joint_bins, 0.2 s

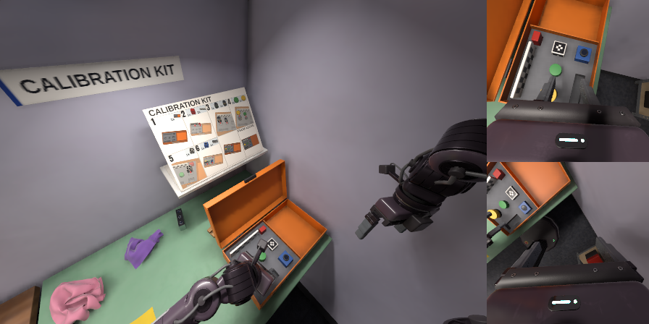R joints 23 124 -23 131 -71 26 122, 302 -413 323, 0 0 -100, 0 -100 0, 110. L joints 8 20 -61 116 -16 -66 33, 334 -113 113, 38 -45 -81, -77 -64 0, 48. Torso joints 798. Base. Head -9 39. Camera 138 -15 741, 77 -11 -63, -15 -99 0

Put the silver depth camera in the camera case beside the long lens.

128 128 128 128 128 128 128 255 122 149 129 146 139 129 133 112 128 128 128 128 128 128
